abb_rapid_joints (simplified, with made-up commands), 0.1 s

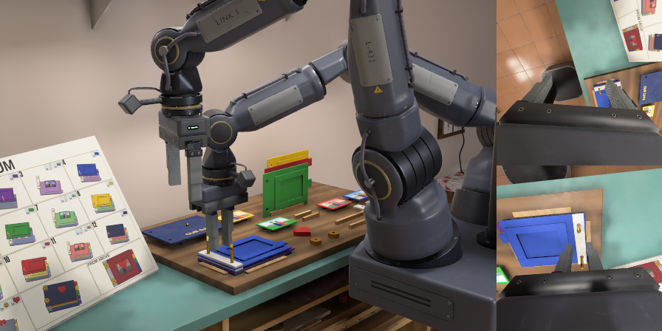R joints -54 81 0 48 -12 67 59, 405 284 70, 0 0 -100, -1 100 0, 24. L joints -5 0 -35 107 -19 64 -133, 320 431 229, 0 0 -100, 94 -34 0, 96. Torso joints 580. Base. Camera -524 1078 519, 71 -67 -24, -69 -73 -2
T_ROB_R: MoveAbsJ [-53.6,80.8,-0.5,48.4,-12.3,67.5,59.4], v10, fine, tool0;
T_ROB_R: g_MoveTo 23.9;
T_ROB_L: MoveAbsJ [-5.2,-0.2,-35.4,106.5,-19.2,64.4,-133.0], v10, fine, tool0;
T_ROB_L: g_MoveTo 95.9;
Set_torso [579.8];
Set_base [0.0,0.0,0.0];

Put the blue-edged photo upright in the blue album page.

T_ROB_R: MoveAbsJ [-52.0,73.6,0.7,55.0,-13.8,68.0,57.9], v300, fine, tool0;
T_ROB_R: g_MoveTo 63.9;
T_ROB_L: MoveAbsJ [-5.2,0.0,-35.5,106.6,-19.2,64.1,-133.0], v10, fine, tool0;
Set_torso [581.0];
Set_base [0.1,0.0,0.0];
